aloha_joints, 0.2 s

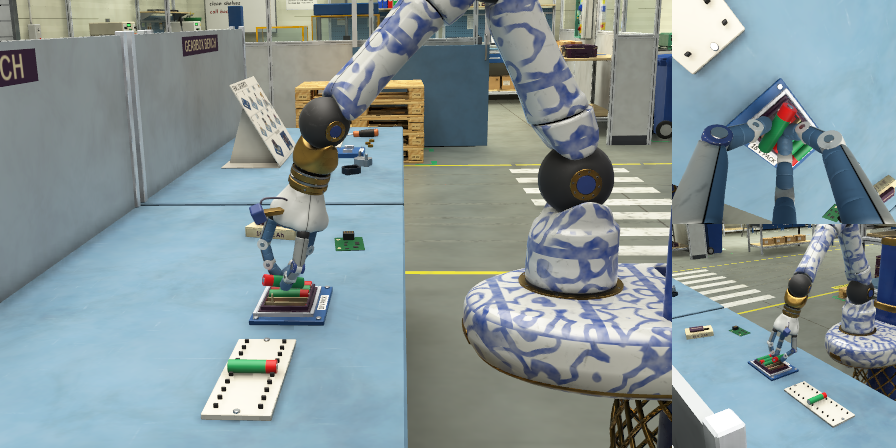R joints -4 18 8 119 -26 30 102, 511 39 932, 29 -13 -95, 32 -92 22, 10, tips 0 -24 147, 6 4 145, -5 4 146. Torso joints 510. Base. Camera 357 1224 1311, 6 -97 -24, -100 -5 -2
[-0.061, 0.310, 0.145, 2.079, -0.462, 0.532, 1.775, 0.07, 0.000, -0.024, 0.147, 0.006, 0.004, 0.145, -0.005, 0.004, 0.146, 0.510, 0.000, 0.000, 0.000]

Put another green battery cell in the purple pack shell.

[-0.161, 0.368, 0.043, 1.991, -0.478, 0.693, 2.065, 0.00, 0.000, -0.012, 0.142, -0.004, -0.003, 0.138, 0.007, -0.004, 0.138, 0.510, 0.000, 0.000, 0.000]
